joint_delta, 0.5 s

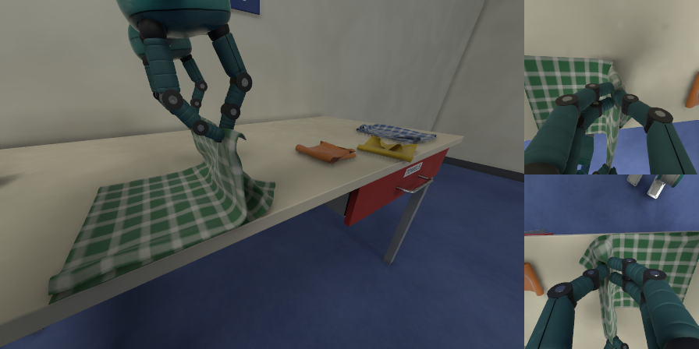R joints 128 28 -85 100 -79 89 156, 402 55 937, 10 -15 -98, -51 84 -18, 0, tips 0 -12 145, 12 3 146, -12 3 147. L joints 110 64 -77 95 -82 78 -3, 558 148 937, 11 -15 -98, 51 -84 19, 0, tips 0 11 147, 12 -6 147, -12 -3 147. Torso joints 414. Base. Head 0 26. Camera 192 0 975, 90 0 -44, 0 -100 0

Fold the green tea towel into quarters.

R544347483409505539561500t500511495i500494497m500492496 L420656534631509406462500t500487494i500508496m500509496 B500500500
